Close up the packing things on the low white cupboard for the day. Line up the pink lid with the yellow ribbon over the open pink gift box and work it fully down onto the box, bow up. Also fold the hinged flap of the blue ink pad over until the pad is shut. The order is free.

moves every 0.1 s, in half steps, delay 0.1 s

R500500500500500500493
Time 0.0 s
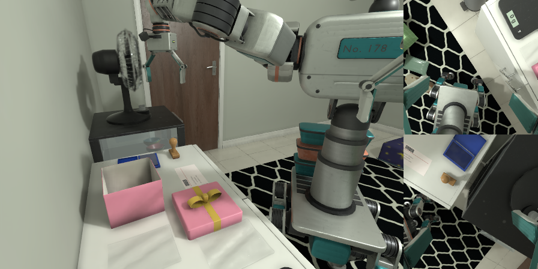C522 R463530463500600500407500537144e508480393 L589532332500600500407500537144e674468324

R509508473500506500500
R524520434500514500485
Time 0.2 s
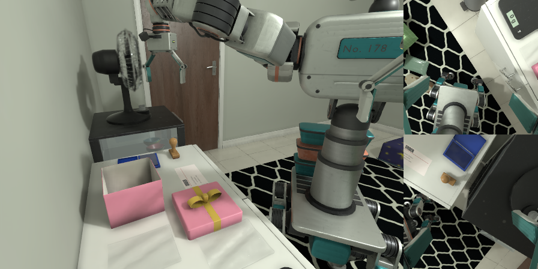C522 R463530463500600500407500537140e508480394 L589532332500600500407500537144e673468324

R539532397500522500500
R547538377500526500493
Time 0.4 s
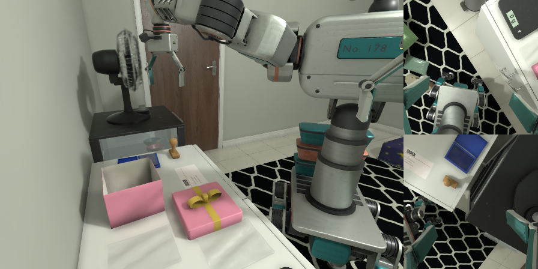C522 R465532458500600500409500541129e510482391 L589531332500600500407500537144e674468324

R549540371500526500500
R549540373498526499500
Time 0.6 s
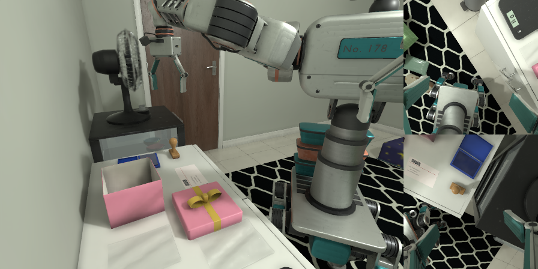C522 R468535447499600500412499548122e517488384 L589532332500600500407500537144e673468324

R540534398499522497500
R525520437
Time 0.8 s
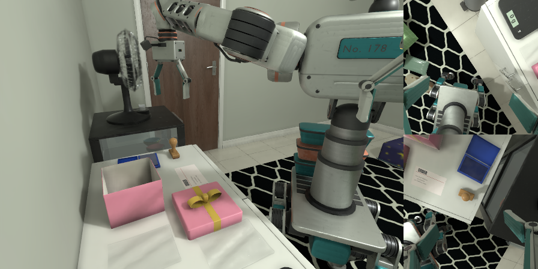C522 R473539435499600501417499556122e529497375 L589532332500600500407500537144e673468324

hold
R502502494498502499500
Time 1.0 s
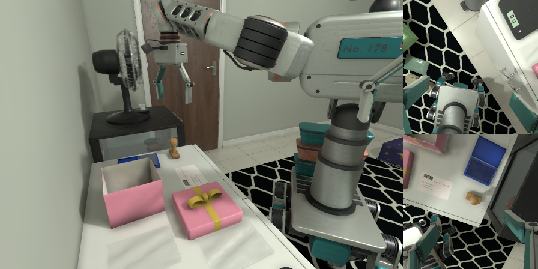C522 R475540432500600501418499558122e531498374 L590532332500600500407500537144e673468324

L499500502
hold
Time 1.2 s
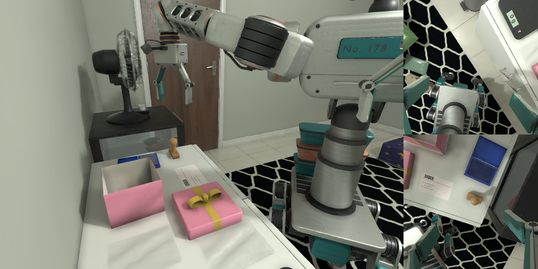C522 R475540432500600500419500558122e531498374 L589532332500600500407500537144e674468324

hold
hold
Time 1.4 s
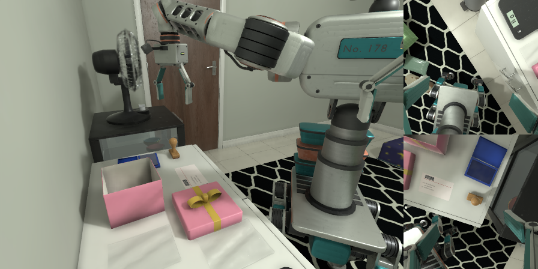C522 R475540431500600500419500558122e532498374 L590532332500600500407500537144e674468324

R499498504502500501500
R499498508504502501500
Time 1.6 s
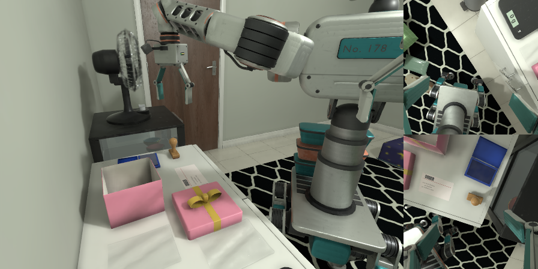C522 R475540431500600500419500558122e532498374 L589532332500600500407500537144e673469324

R497496514506502502500
R496496518508504501500
